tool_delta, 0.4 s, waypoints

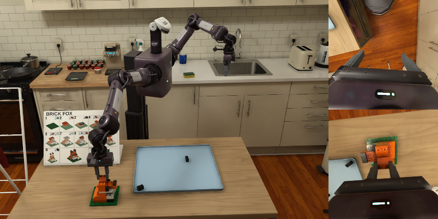R -300 878 1081, 0 100 0, -100 0 -2, 30. L 401 639 1839, 0 100 0, 30 0 95, 110. Base. Camera 993, -1 44 90, 100 2 0

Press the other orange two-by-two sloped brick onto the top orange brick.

R500499515500500499470 L500499500 B499500500
